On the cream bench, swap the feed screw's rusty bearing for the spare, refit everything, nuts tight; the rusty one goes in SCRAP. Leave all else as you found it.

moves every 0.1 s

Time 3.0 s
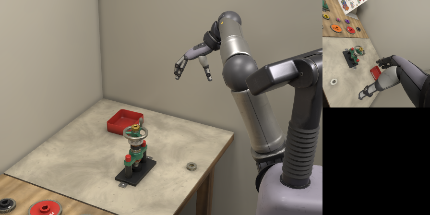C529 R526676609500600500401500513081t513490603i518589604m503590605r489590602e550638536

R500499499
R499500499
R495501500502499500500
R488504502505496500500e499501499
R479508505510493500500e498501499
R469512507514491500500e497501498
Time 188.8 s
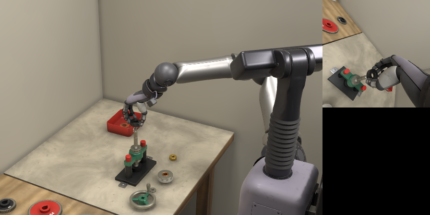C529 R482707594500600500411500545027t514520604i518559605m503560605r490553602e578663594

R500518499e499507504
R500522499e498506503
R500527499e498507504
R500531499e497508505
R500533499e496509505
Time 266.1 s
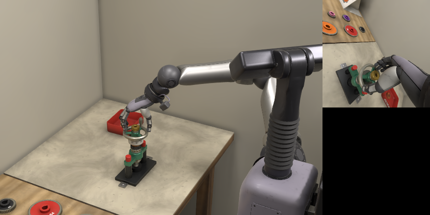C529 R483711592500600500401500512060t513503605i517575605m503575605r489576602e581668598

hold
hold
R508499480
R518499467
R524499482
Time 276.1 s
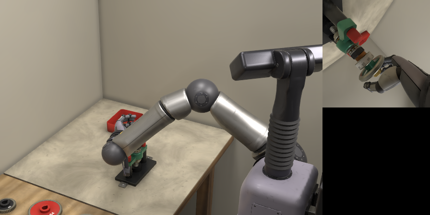C529 R484713596573509568432500573053t513509604i517575605m503575604r489568603e528663553

R501498499i500492500m500494502
Rt500501500m500495501
hold
R501499500m500499500
hold
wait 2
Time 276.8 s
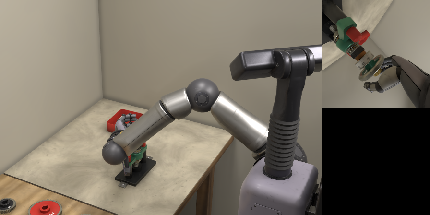C529 R485712596573509568432500573046t513510604i517568605m503569605r489569603e529662553

R495493493t500491500i500509500m500508500r500509500
R488486486500499500500t500483500i500517500m500517500r500517500
R482478478500498500500i500515500
R479473474500496500500
R479470472500494500500i500502500
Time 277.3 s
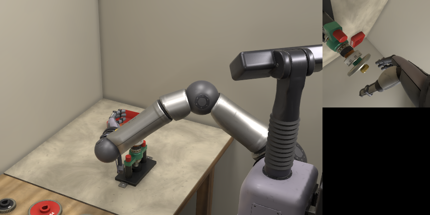C529 R478705589571509570430500571079t513493604i517585605m503585605r489585603e528662549

R480470471500493500500
R482472473501493500500e502495486
R484475476501493500500
R487479481500494500500
R490483485500495500500
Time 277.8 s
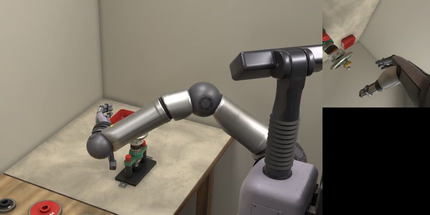C529 R471695580564509576423500564080t513493604i517585605m503585605r489585603e528660542

R494488490
hold
hold
hold
hold
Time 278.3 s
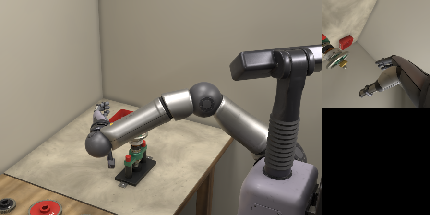C529 R470693578562509578422500563080t513493604i517585605m503585605r489585603e529659541

hold
hold
hold
hold
hold
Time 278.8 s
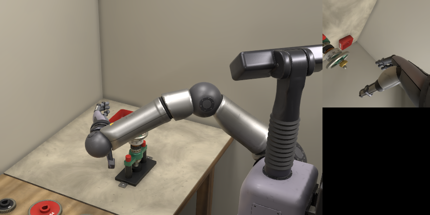C529 R470693578562509578422500563080t513493604i517585605m503585605r489585603e529659541

done
